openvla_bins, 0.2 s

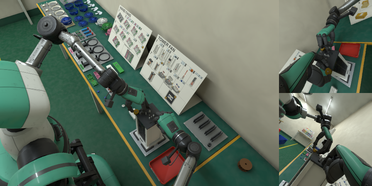R 69 120 846, -36 -3 93, -41 -89 -19, 0, tips 21 44 80, 18 45 123, 6 43 75, -10 40 66, -22 39 59. L -11 79 867, 3 62 79, -100 -5 8, 26, tips 16 -25 124, 25 -66 125, 7 -67 125, -10 -42 56, -22 -42 51. Base. Camera 985, -4 -61 -79

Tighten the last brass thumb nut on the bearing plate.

128 128 128 128 128 128 0 128 128 128 128 128 128 128 128 128 128 128 128 128 128 128 127 128 128 123 79 66 62 128 128 128 128 128 128 128 128 128 128 128 128 128 128 128 128 128 128
